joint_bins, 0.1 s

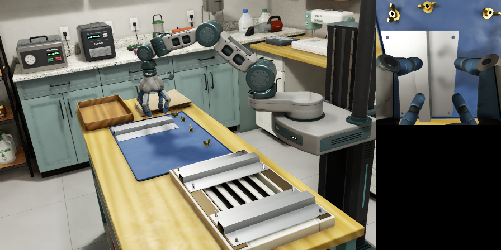R joints 39 0 41 69 0 70 -83, 567 -399 98, -1 1 -100, 71 71 0, 81, tips 0 -50 158, 50 0 157, 0 50 157, -50 0 158. Torso joints 581. Base. Camera 953 1156 650, -30 -88 -37, -93 36 -9

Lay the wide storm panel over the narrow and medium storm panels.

130 129 139 117 128 129 125 129 128 128 128 128 128 128 128 128 128 128 128 128 128 128 128 128
